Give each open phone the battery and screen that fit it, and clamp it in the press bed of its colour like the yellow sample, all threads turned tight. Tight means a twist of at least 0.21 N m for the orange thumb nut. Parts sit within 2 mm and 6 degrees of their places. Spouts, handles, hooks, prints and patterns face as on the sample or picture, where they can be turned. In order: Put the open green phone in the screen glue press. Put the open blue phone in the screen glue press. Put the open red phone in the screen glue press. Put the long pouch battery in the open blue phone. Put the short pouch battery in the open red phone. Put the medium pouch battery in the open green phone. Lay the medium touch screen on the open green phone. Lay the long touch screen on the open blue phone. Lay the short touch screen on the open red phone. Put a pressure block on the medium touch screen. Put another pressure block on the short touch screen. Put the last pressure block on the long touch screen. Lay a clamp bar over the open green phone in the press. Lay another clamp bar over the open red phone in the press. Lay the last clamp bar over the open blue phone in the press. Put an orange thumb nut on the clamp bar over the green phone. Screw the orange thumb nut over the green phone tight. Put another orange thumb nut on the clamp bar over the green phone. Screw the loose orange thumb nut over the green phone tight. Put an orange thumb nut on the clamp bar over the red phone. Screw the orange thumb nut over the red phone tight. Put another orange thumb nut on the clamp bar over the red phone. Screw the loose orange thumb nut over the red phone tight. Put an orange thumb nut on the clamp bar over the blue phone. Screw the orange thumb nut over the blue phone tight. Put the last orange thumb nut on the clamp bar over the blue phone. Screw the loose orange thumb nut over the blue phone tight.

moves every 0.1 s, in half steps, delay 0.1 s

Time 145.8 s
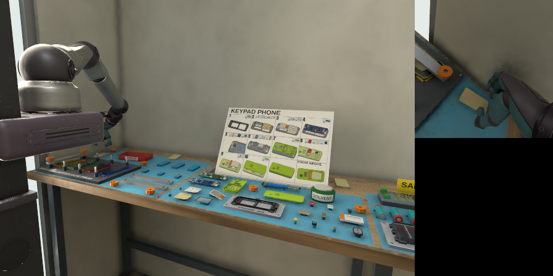C510 R361573574500600500405500532029t515516609i516577609m506543572r490540564l479539558e383472496

Rm500500498r500500497l500501498
Ri500498499m500500497r500500497
Rt501499498i500502500m500500503r500500502l500500502
Rm500500504r500500502l500500502
Rr500500502
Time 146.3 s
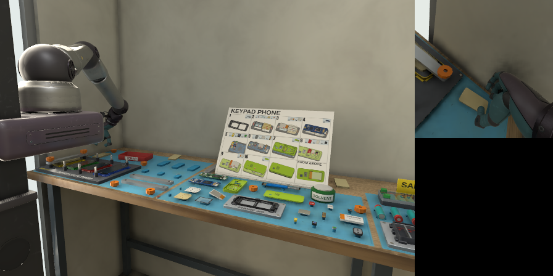C510 R361574574500600500405499532027t516517608i516576608m506543571r490540563l478540557e383472496

Rr500500502l501500501
hold
Rr500500501
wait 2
R501508497
R499520498
R500542500499502498500
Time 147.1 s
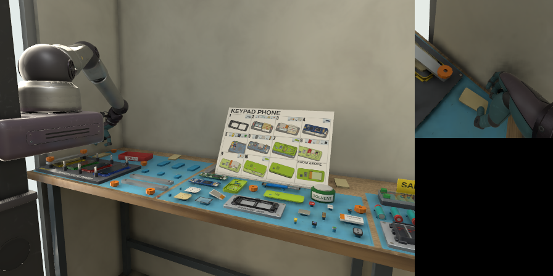C510 R361574574500600500405499532029t516516607i516578608m506543574r490540566l479540559e383472496

R500558500
R501562497
R501552497
R501538497
